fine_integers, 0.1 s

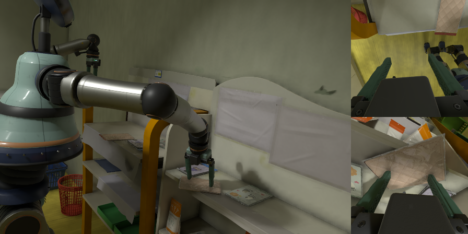R 501 -366 923, 33 12 -94, -34 94 0, 80. L 369 406 1185, 0 0 -100, 0 -100 0, 80. Camera -192 -1009 1321, 63 75 -18, 78 -62 11
50068,-36596,92344,-4857,27432,868,7990,36888,40569,118547,31407,-3,20,8000

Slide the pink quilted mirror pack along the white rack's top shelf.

49689,-37602,91452,-2638,27878,473,8000,36976,40491,118563,31417,-2,8,8000
